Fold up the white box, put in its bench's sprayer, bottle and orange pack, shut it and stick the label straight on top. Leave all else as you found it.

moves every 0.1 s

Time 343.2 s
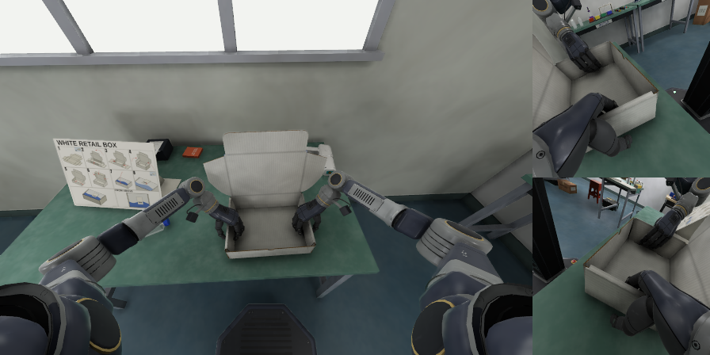C547 R542665331507596472401503488035t515522624i521572625m504572625r487572621l471574609e602596290 L466664324498594466400497498031t515474624i521430626m504427625r487431622l471431609e400603282 E500548

R508515499487504501500l501501500 L493509501493496498500
R507514499 L493508501494496498500t500496500i500499500
R507512499489505501500 L493507502494496498500t500499500i500502500m500501500r500501500l501498500
R507511500489505501500e493502505 L493507502494496497500t501488497i500508499m500504499l501499500
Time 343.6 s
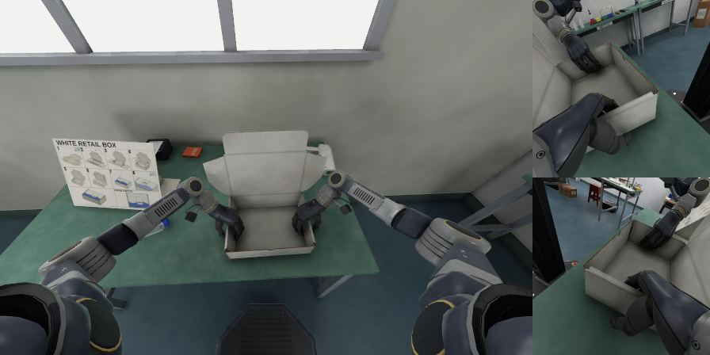C547 R542664330505595469401501488036t515521624i521572625m504572625r487573621l471574609e601596290 L466664324499594465400498498027t515470624i521429625m504428625r487429622l471432609e400603281 E500548

L492510501t502477492i500514497m500508498r501503499l501500500
R508513500 L491513501t503470487i499518495m500510497r501505499l501502500
R508514500 L489516501
R508515501 L489519501t502478489i499515495m500506498l502502500
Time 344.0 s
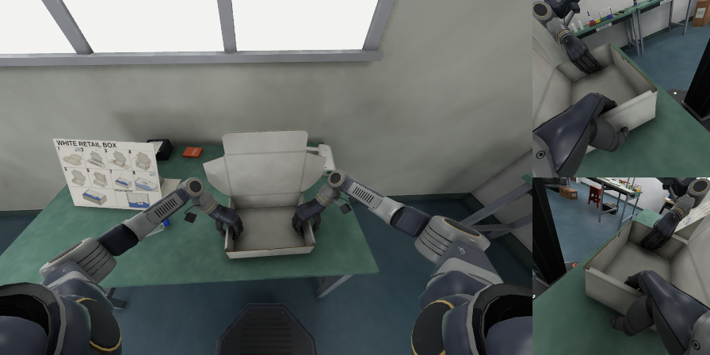C547 R541664330505595468401501487036t515521624i521572625m504572625r487573621l472574609e601595291 L465664324499594467400499499009t517459621i521435624m504435623r488434621l471434609e400604281 E500548

L488522501t502480491i500514496m500505499r500502500l502502500e503505498
R509516500 L487524500492495499500t502481492i500513496
L487524500t501484493i500512496m500504499
R499502504499500500500 L499502504499500500500t500485494i499511497r500502500
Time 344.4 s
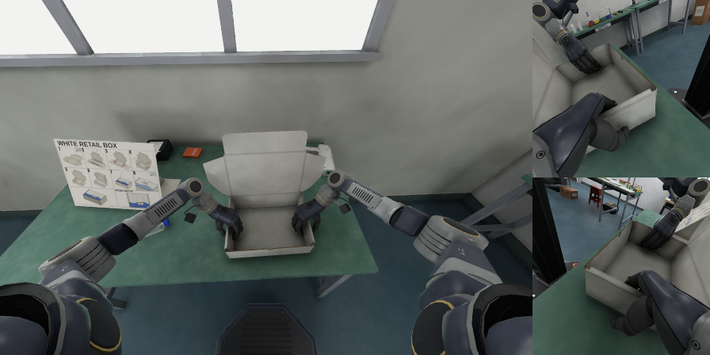C547 R541664331506595470401502486036t515521624i521572625m504572625r487573621l471574609e600595292 L465665325498595469400498501008t518458621i522435624m504435623r488435621l471436609e400603282 E500548

hold
Lt500485494i499511497m500503500l501501500
Lm500503500r500501500
Lt500484493i499511497r500501500
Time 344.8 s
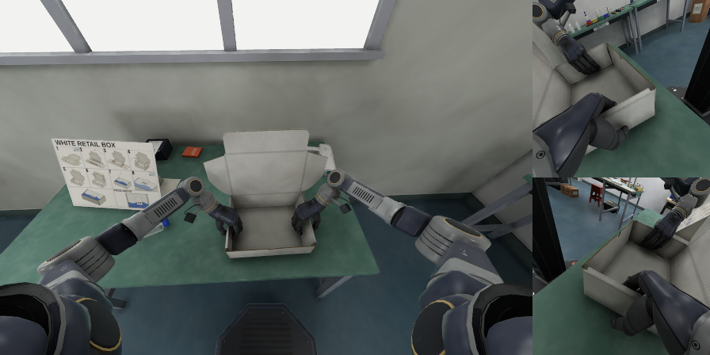C548 R541664330506595470401502486037t515521624i521573625m504573625r487573621l472574609e601595290 L465664324498595469400498502004t517458621i521438624m504438624r488437621l472437609e400603280 E500548

Rt500505500i500496500r500495500l500495500 Lt500491496i499506498m500502499
L499503500t500498500i500501500m500500499r500499500
R502502499497502501500i500501500r500495500l500495500 L500503501498497499500t500501500i500498500m500498500r500498500l500498500
Rt500503500r500501500l500495500 L500502501t500502500i500497500m500497500r500496500l500496500
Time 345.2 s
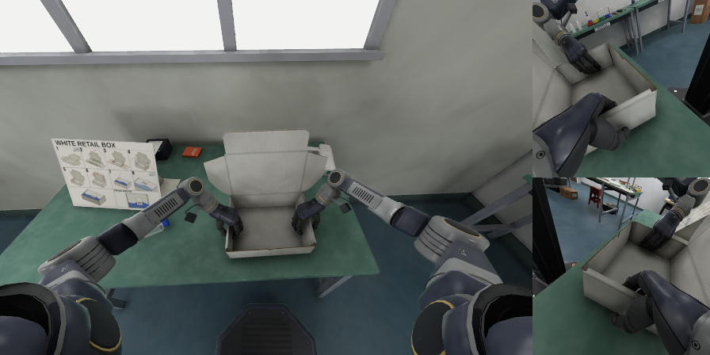C548 R541664330505595468401501487031t515526624i521571625m504572625r487569622l472569609e601595290 L466664324499595469400499500009t518460622i521436625m504437623r488436621l472436609e400603280 E500548

R503503500497502501500t500503500l500495500 L499502501498497499500t500502499i500496500m500496500r500496500l500495500
R503503500496502502500t500503500l500495500 L499502501t500509500i500494500m500493500r500493500l500491500
R503503500t500503500l501500500 L499501502499498499500t499517501i500489500m500488501r500492501l500490500
R504503501497502501500t500503500l501500500 L500501502499498499500t498518502i500488500m501487502
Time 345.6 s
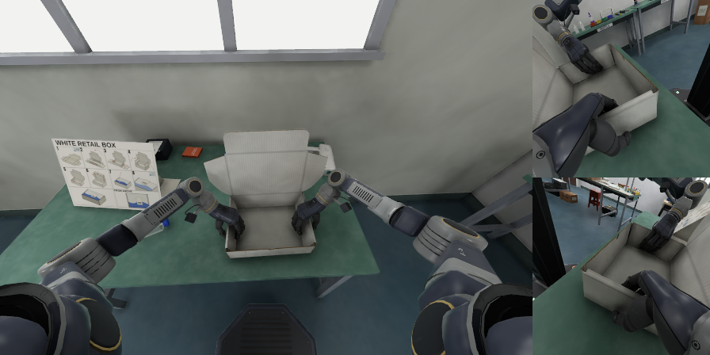C548 R541664330504594467401499488028t515530624i521573625m504572625r487571622l472567610e601596290 L466664324500595469400500498032t517473623i521426625m504426624r488427621l472425609e400603280 E500548

R504503501496502501500t500503500 L500500502t498511502i500490500m501489502
R504504501496503501500t500503500 L500500502498498499500i500499500m500499501r499499500
R504504501496503502500 L500500502i500504501m500505500r499499500
R505504501496503502500t500498500l500502500 L500500502499498500500
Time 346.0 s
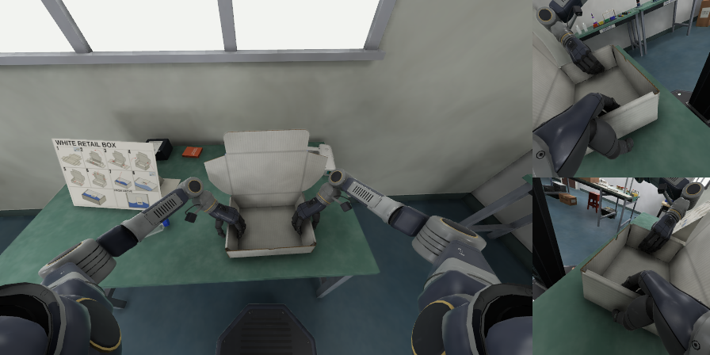C548 R541663330502594465401498488026t515531624i521573625m504572625r487571622l472567610e600596290 L467664325502595468400501497042t515480624i521423625m504424625r487425622l472423609e400604279 E500548

R505504501495503501500t500505499i500497500m500498500r500499500 L500499503i500503500
R505504501495503501500t501513496i499493499m500496499r500498499
R506505501495503502500t502519493i499490498m501494498r501497499 L500499502499499500500
Rt502517494r501497499 Lm500502500
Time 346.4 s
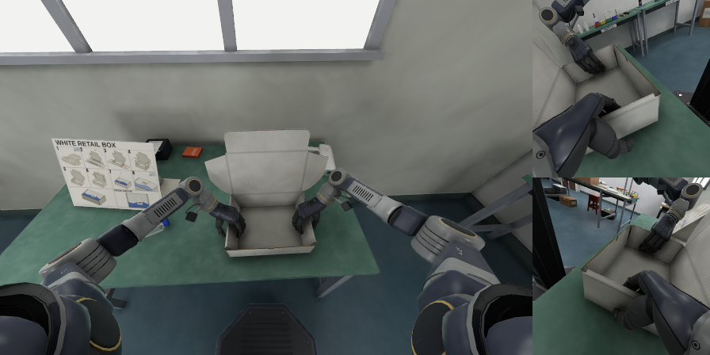C548 R541663330502593464401497488019t515534623i521568625m504569625r488569621l473569610e600596290 L467663325503595468400501495040t515480624i521425625m504425625r487425622l472423609e401604280 E500548

Rt502517494m500495499l500498499
Rr500499500
Rt502517494i500494499
hold
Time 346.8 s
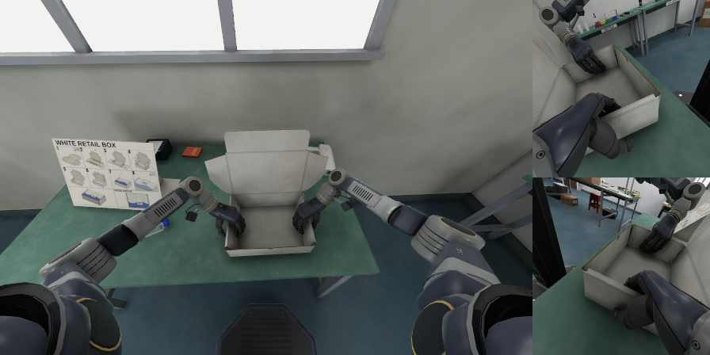C548 R541663330503594465401498487016t515536623i521566624m504567624r488568621l473567609e600596291 L467663325503595467400501495040t515480624i521426625m504425626r487425622l472423609e401604280 E500548

Rm500497499r500499500 Lm499502499
R504504500t502518494i500494499
L500499501500499499500t500501500m500501499l500499500
Rr500499500 L501495505503497495500m500501500e497500494
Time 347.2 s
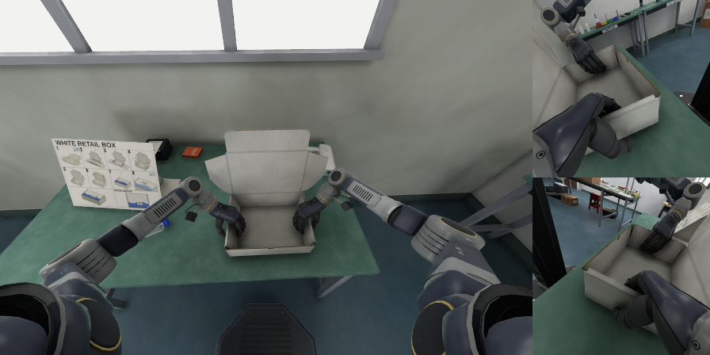C548 R541663330503594465401498487014t515537623i521565625m504565624r488567621l473567609e600596290 L467663325505595468400503494040t515481624i521426625m504426625r487425622l472423609e401604279 E500548

Ri500495498 L502491509507495491500t500505500i500496500m500496500r500496500l500495500
Rt501517494i500494498m500497500 L502489510509495490500t500506500i500494500m500493500r500494500l500494500
R504504500i500493498m500497499 L502488508510495490500t500504500i500496500m500495500r500496500l501497500
Rm500497499 L502486505512495492500t500507500i500493500m500492500r500492500l501496500
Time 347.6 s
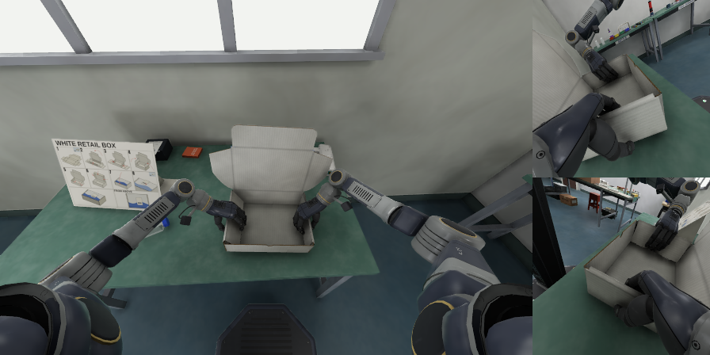C548 R542664330502594465401498488007t515541623i521563624m504563624r488566621l473567609e600596290 L469659330520596482402518489051t515486624i521420625m504420625r487419622l472418609e399607273 E500548

Ri500493498m501497499 L503484500514496493500m500495500r500493500
L503484498514496492500r500494500l500496500
Ri500493498m500497500 L502485498511497492500t500503500i500497500m500498500r500498500l500496500
L501479499507498495500t500506500i500494500m501494500r500496500l500495499e496501488
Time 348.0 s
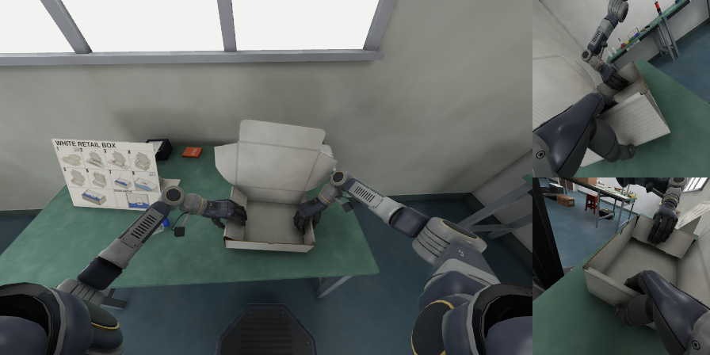C548 R542664330500594465401496490006t515542622i521563624m504562624r488566621l473567609e600597290 L470652330531595501405530489063t515492624i521414625m504413625r487412622l472411609e399612261 E500548

L500472501t500506500m501494500l500496499e491492500
Rt502513495i499493498m500497499 L499469501m500496500l500497499e491489506
L501468500m499500500e492488508
L506469498499500502500m500501500
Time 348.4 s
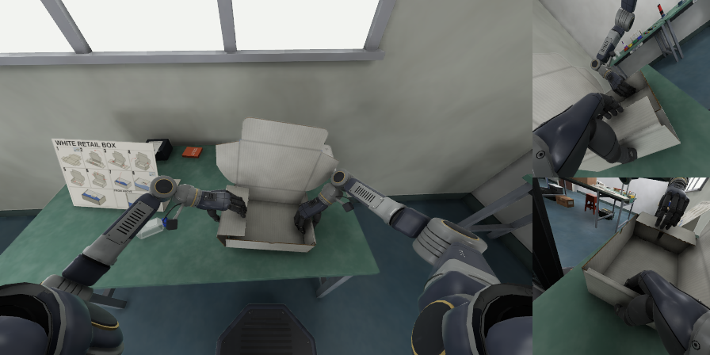C548 R542664330500593464400496491005t515542623i521563624m504562624r488566621l473567609e601597289 L471638330531595502406531488074t515498624i521410625m504408625r487409622l472408608e395608262 E500548

Ri500492498m500496499 L511472496499501506500m500501500
L520479493498501511500
L528486489498501515500t500498500
Rt502514495 L532490486498501516500e503471542
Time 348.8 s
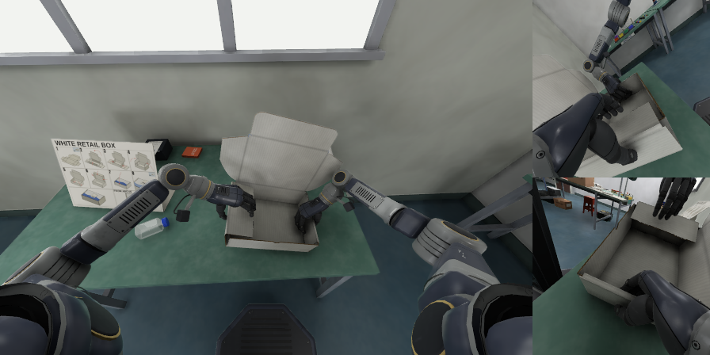C548 R542664330498593463400495492006t514542623i521562625m504563624r488566621l473567609e600597289 L479630326512599499401512490075t514500624i521410625m504409625r487409622l472408608e392599273 E500548

L533492486498501517500t501496500
L534493486497501517500
Rt504516493i499495498 L535494486497500517500t502493501
L537495485498500516500t502488501
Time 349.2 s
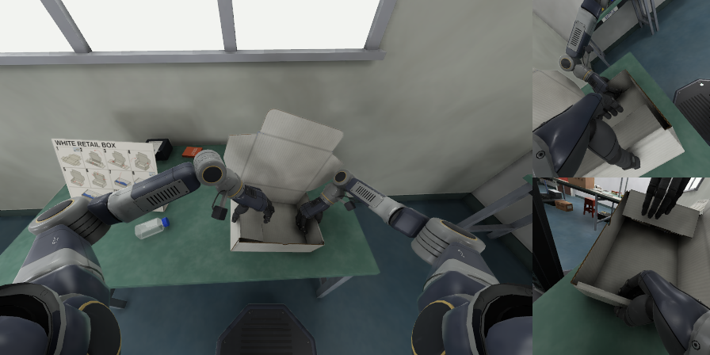C548 R544664330498592461400494492007t514539623i521559624m504563624r488566621l473567609e600597289 L492627320484599495402484491087t516511623i521410625m504409625r487409622l472408608e401585294 E500548

Ri500498499 L540496485498501515500t501482501e548474546
Rt504518493i500497499m500496499 L546498487497501515500t499475502e559476543
L551502488497501514500t497470502e567482536
L553507492498501509500t494474506i500507501m500503500r500507500l500506501e564491525
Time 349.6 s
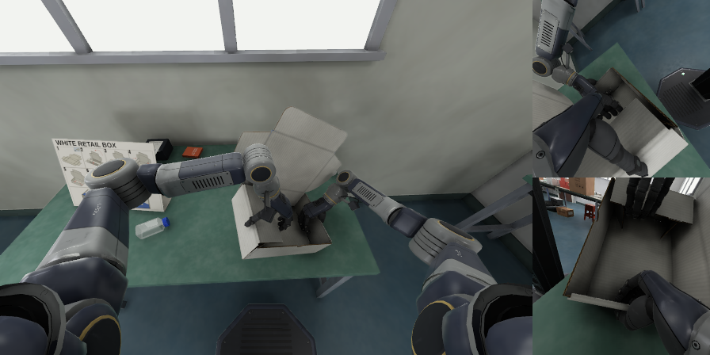C548 R547665330494591458401490493010t511536622i521558623m505564625r489568621l474569609e600598289 L505624315459591492409458493096t526522619i521410625m504409625r487409622l472408608e424573313 E500548

R499500499501500499500 L498500502500500498500t492461506i499513500m500507499e491504496
Lt491444509i499519499m500510499r500505500e470509488
Rt506519495l499499500 Lt493453506i500515499m500506500
Ri500497499m500494498 Lt496456503
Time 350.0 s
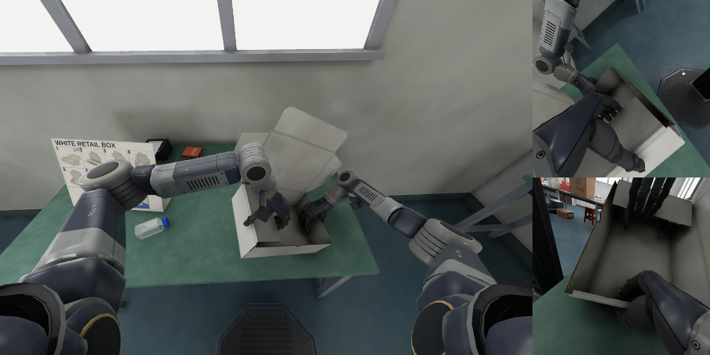C548 R546664330493591459401488492007t511539623i521559623m504565625r488568621l474569609e600598289 L501624316462592492408461493087t521515622i521411625m504415625r487415622l472414609e421573311 E500548

Lt496455503i500518499
R496500499t507523490i500493497m500491497r500496499 L501505501500501497500t495459504i499516500
R495500498t508529486i499489496m500489496 L492513503501503493500t495462505i499514500m500502500
R494499498t508530486m500489496l500498500 L485519505501504489500t495464505m500501500
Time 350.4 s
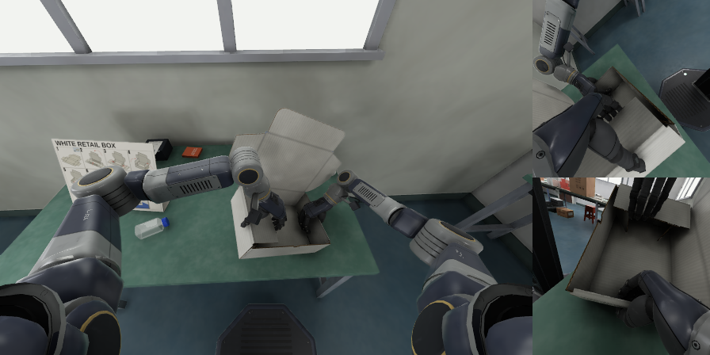C548 R546664330494591460401490492006t511540623i520557623m504563625r488567621l473568609e599598289 L498627316467594494406467494087t522515622i521411625m504415625r487415622l472414609e416576309 E500548

R493499498t508530485r500496499l499499500 L482522506501505487500t494465505i500513500
R493500498t508531485m500492497l499499500 L482523506502505487500
R493500498t508532484 L483523507502505488500e473524468
R494500497m501494497r500498500l500499500 L485524508501505487500e478523468
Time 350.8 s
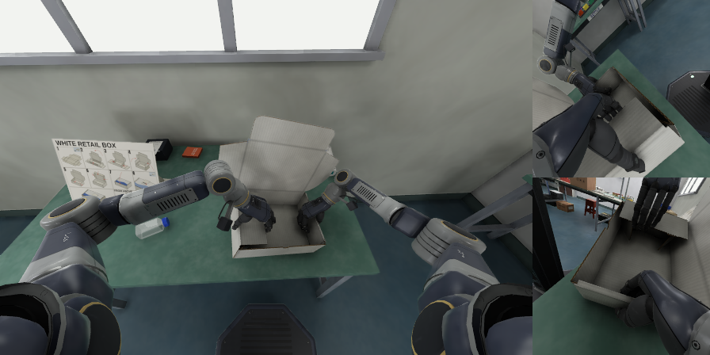C548 R545664331498593462401494491005t511539623i520557623m504560624r488564620l473567609e600597289 L490636319483599499401483500088t521515622i521410626m504415625r487415622l472414609e403586297 E500548

R494500497 L486525508500505487500
R494501497m500496498l500499500 L487525508501505487500t496464505i500514500
R493501497m500498499r500499500l500499500 L488526508501505487500
R493501497t507534483r500498500 L490525507500505488500
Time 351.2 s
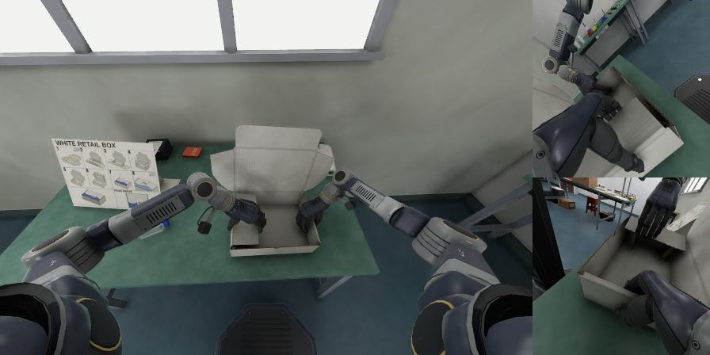C548 R543663330500593463401495490005t512537624i520556623m504558623r488562620l473566609e601597289 L484645322501600501400501507088t520515622i521410626m504414625r487415622l472414609e397596283 E500548

R494502498t506534483l500499500 L493522506500504489500t499463504i499516499m501503499
R495502498i500492497m500497499 L496517504500503491500
Rr500499500 L499511502500502494500
R496502498t503522491i500495498m500499499 L502507500500502496500t500464504m500504500r500504500
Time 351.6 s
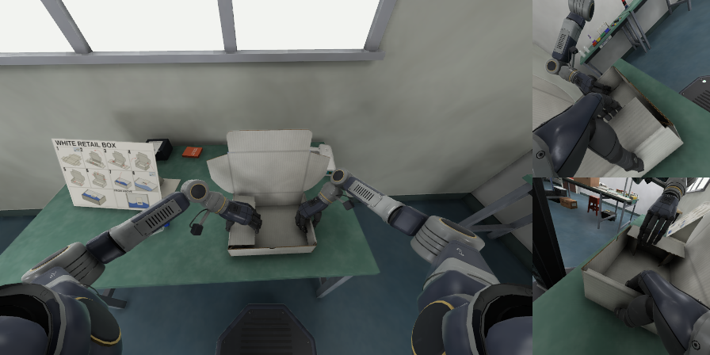C548 R543663330501593463401496488005t512537624i520556623m504556623r488560620l473565609e600596290 L482651324510600501401509510087t520514622i520410625m504414625r487415622l472414609e397602276 E500548

R497502498495504504500t500504499i500499499m500501500
R497503498496504503500t500499500i500501500m500502501r500502500l500502500 Lt500466504i500516500
R498503498497504502500t500499500i500503500m500504501r500504500l500503500 L504502499i500515500m500503500r500501500
R499504498497503501500t500500499i500503500m500504500r500505500l500505500
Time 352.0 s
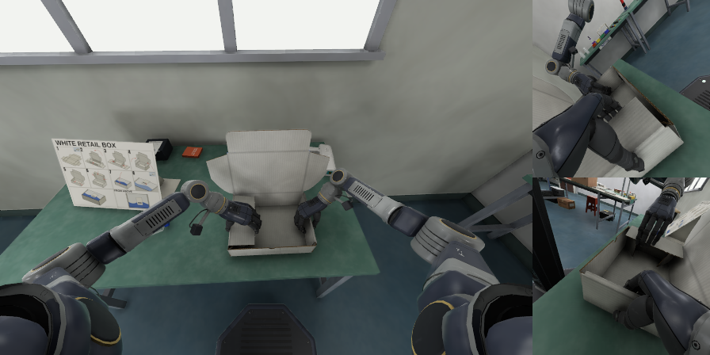C548 R542663330500593463401496490014t511531625i520559624m504559623r488563620l473567609e600597290 L482651324510599501401510511087t521514622i521410625m504414625r487416622l472414609e397602276 E500548

R500504498498502500500t501496499i500507500m500508500r500507500l500506500 Lt500467505
R500504498498501499500t503490499i501514501m500512501r500510501l499509500
R500504498498500499500t504489499i501516501m500515502r500506501l499505500
R500504498498500499500t502494500i501511501m500510502l499501500
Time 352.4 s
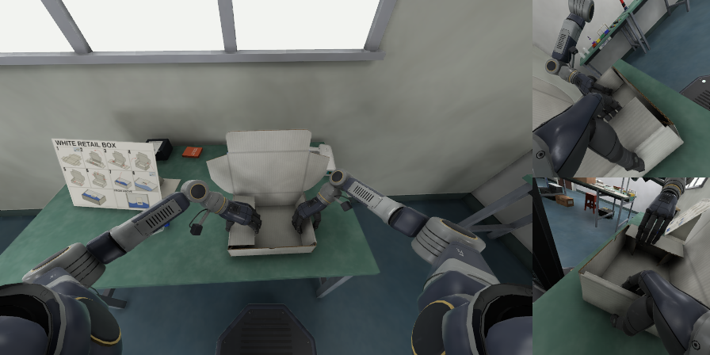C548 R541663330501593464400498491038t515521624i521575625m504574624r488572621l473576609e600597290 L482651324510599501401510511087t521514622i521410625m503414625r487416622l472414609e397602276 E500548

R500504497499500498500t501499501i501501501m500506502 Lt500465504i500516500r500502500
Rt500502501i500495501m500498501r499500500
Rm500495500
Ri500497500
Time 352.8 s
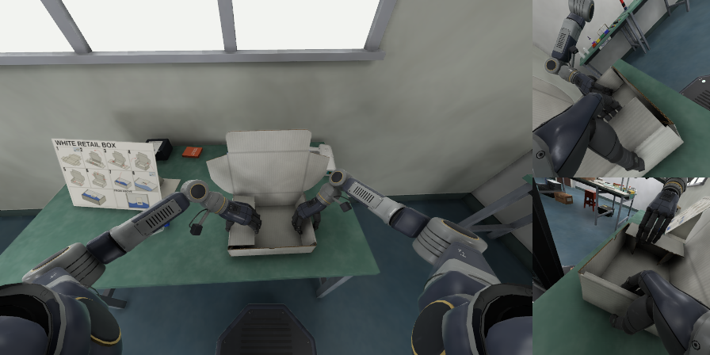C548 R541663330502593465400499492035t515522625i521572626m504573626r487572621l472574609e601597289 L482651324510599501401510511087t521514622i521410625m503414625r487416622l472414609e397602276 E500548

hold
Lt500467504i499516500
Rt500506500i500494500m500495500r500496500l501494500 Lt500480504i499510500m500502500r500501500
R501503498 L503502499t500497501i500502500m500501500r500501500
R501503499498500501500t500506500i500494500m500499500r500496500l500495500 L502502499t500501500i500499500m500499500r500499500l500499500
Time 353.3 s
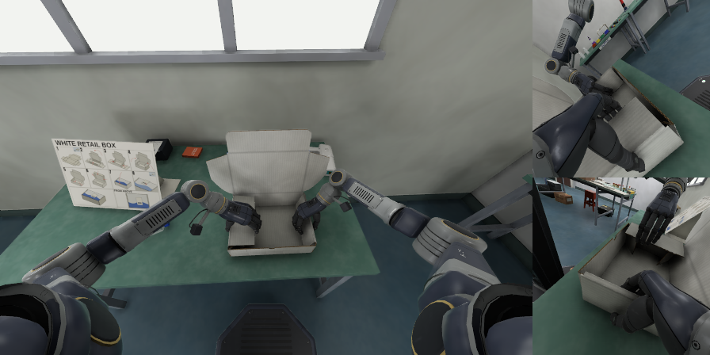C548 R541663330502593464400499492027t515527625i521568626m504569626r487569621l472570609e601597289 L482651324510599501401510511088t521515622i520409625m503414625r487416622l472414609e397602276 E500548

R501502499t500506500i500500499r500496500l500495500 Lt500502500i500497500m500497500r500497500
R502502499498500501500t500505500r500496500l500495500 L500502499t500501500i500496500m500495500r500495500l500496500
Rt500504499i500496499m500498499r500494500 Lt499499501i500491500m500491500r500491500l500493498
R501501499498500501500t501516494i500489498m500494498r501498499 L497500499499498497500t496493503i500487499m500482500r500483500l500485494
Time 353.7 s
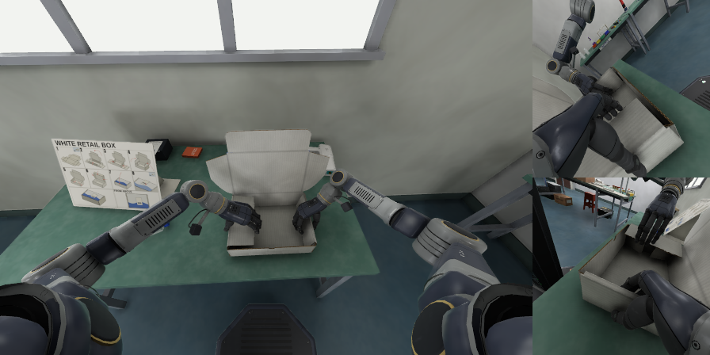C548 R541663330501593464400498492023t515530625i521567625m504570625r487566622l472564609e601597289 L481651324511599501401511511096t521522620i521404625m503409625r487410622l472409608e397602275 E500548

Rt503528488i499483495m500491497r501496499 L490495501498495492500t494490504e494504483
Rt504533484i499483494m500491497r501495499 L482491501497493488500t494490503r501491499l500491495
R500501499t504531485m500495498r500497499 L476490500497496485500t496491503m501498500r500495499l500497498
Rt503530486i500488496m500497499r500497499l500498500 L476488498499499485500t499493502
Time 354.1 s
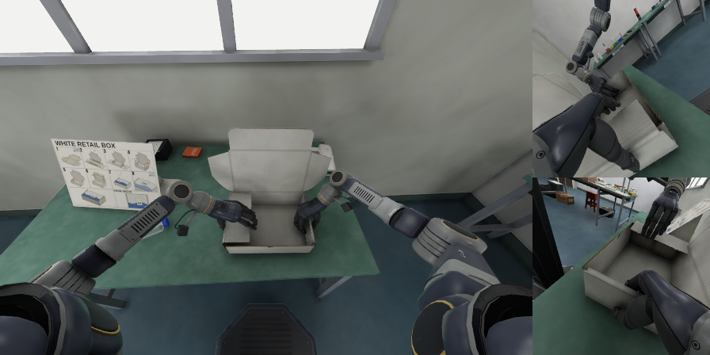C548 R542664330502594465400498490006t516538622i521557623m504560622r488561621l472564609e600597289 L475648324526597499404526504096t512511623i521394624m504394625r487395621l472398604e394605266 E500548

Rt503528487m500498500 L482482498500500490500r500498500
Ri499486495m500497500r500499500l501497500 L490475498t501498501
Rt503527487i499483494m500496500l501497500 L499470498499499503500t502500500e490484507
R500501499497501501500i499482493m500495499r500499500 L510470495499498508500e488477516
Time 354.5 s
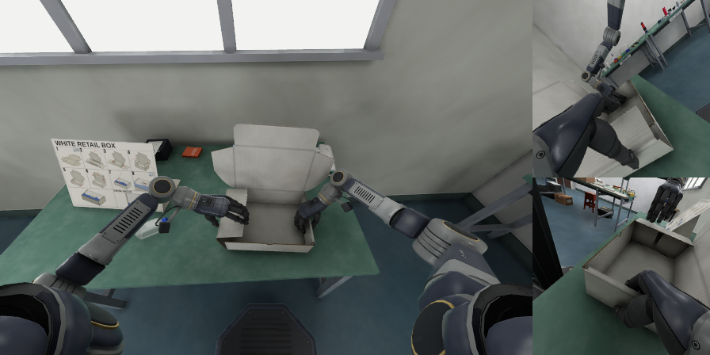C548 R541664330501594465400497492004t516540623i521559625m504559623r488559620l472560609e601597288 L470637324532595499405533503096t513509624i521394624m504394625r487393621l473399604e392604263 E500548

Rt503528487i499482493l500498500 L523475491499498513500t502502500
Rt502529486i498482493l500498500 L533481488499497516500t501503499
L539485486499496517500
L542489486498496518500
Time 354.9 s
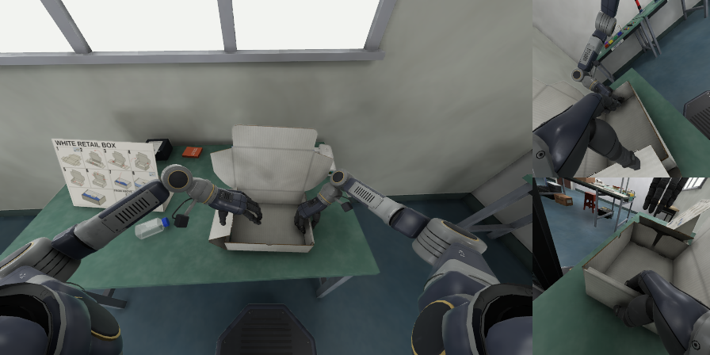C548 R541663330501594465400497492004t516539623i521558625m504558623r488558620l472558609e601597289 L483628319510599498400510499096t515511623i521394624m504394626r487393621l473398604e391591278 E500548

L546492487498497518500e529465562
L547495490499497516500e542468560
Ri499482492m501495498 L545501493499498514500e549477550
L542505496499499512500e552485540
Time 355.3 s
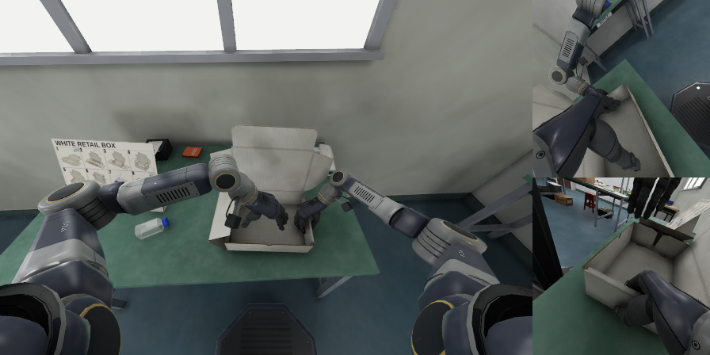C548 R541664330501594465400497491004t516539623i521558625m504558623r488558620l472558609e600597289 L501627315484599496401484496096t515512623i521394624m504394626r487393621l472398604e408578303 E500548

L540507497500500510500e553489531
R500501499 L540508498500500510500e555490525
L539508498500500510500e557492519
L539508498500500510500e559491514
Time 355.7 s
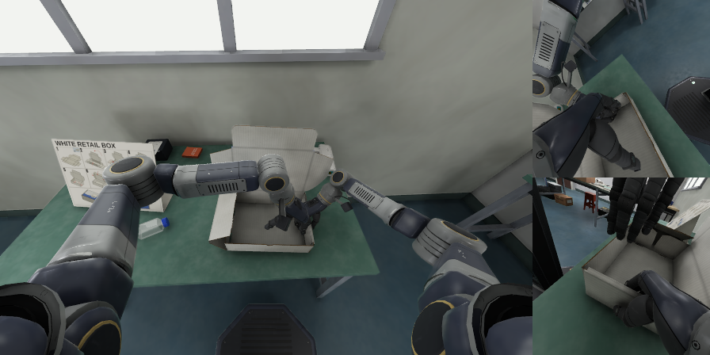C548 R541664330500594465400497491004t516539623i521558625m505558623r488558620l472558609e600597288 L518630314468595495405468496096t515512623i521394624m504394626r487393621l472398604e433573315 E500548

L539508498500500510500
L533507498500500508500
L517503499500500504500
Rt502528486m500494497
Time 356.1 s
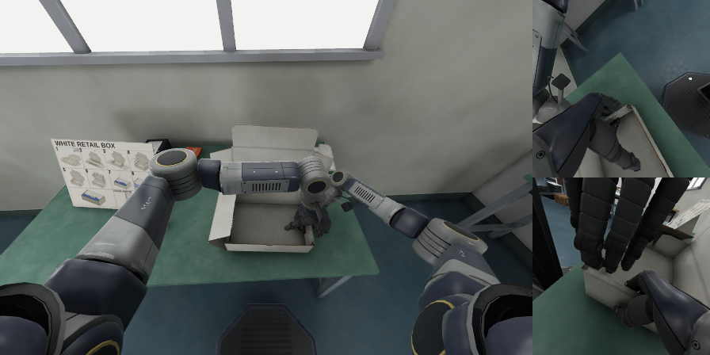C548 R541663330500594465400497492004t516539623i521558625m505558623r488558620l472558609e600597288 L531632314456590494410456495096t515512623i521394624m504394626r487393621l472398603e452571317 E500548

L498499499
hold
L500500499
hold
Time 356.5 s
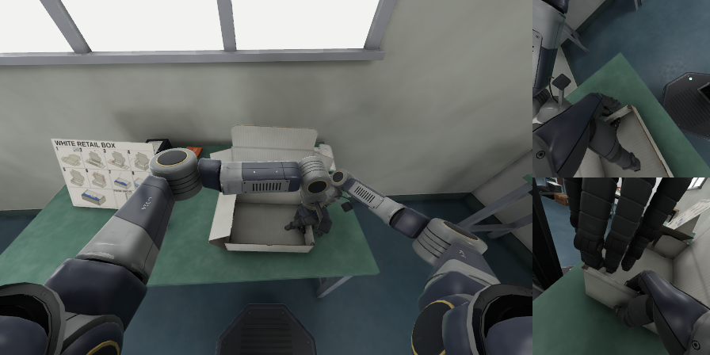C548 R541663330500594465400497492004t516539623i521558625m505557623r488558620l472558609e600597288 L531632314457590494410457495096t515512623i521394624m504394626r487393621l472398603e452571317 E500548

Lt510495502i501495498m500498500
Lt541470500i502485493m500489498r500494498l499497498
Lt559440485i504471482m500478495r498488496l496492495
Lt546416464i505471479m500466486r496470484l492486489
